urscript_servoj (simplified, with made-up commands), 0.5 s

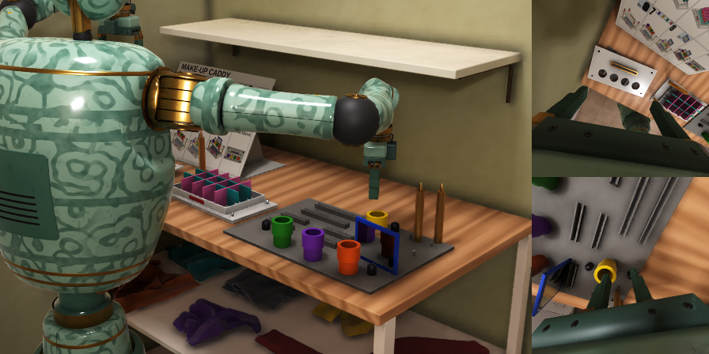R joints 80 80 -78 97 118 -103 -59, 432 -488 111, 0 0 -100, 95 31 0, 34. L joints 123 38 -104 66 151 -124 70, 575 312 320, 0 0 -100, 0 -100 0, 110. Torso joints 317. Base. Camera -1055 -1008 685, 83 44 -33, 47 -88 -1
right: servoj([1.3989, 1.3943, -1.3611, 1.6951, 2.0637, -1.7949, -1.0250])
right: rq_move(176)
left: servoj([2.1517, 0.6687, -1.8216, 1.1462, 2.6299, -2.1658, 1.2168])
left: rq_move(0)
set_torso([0.317])
set_base([0.000, 0.000, 0.0000])

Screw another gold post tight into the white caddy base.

right: servoj([1.3222, 1.4829, -1.3249, 1.5370, 2.0707, -1.7241, -1.7177])
set_base([0.000, 0.000, -0.0004])
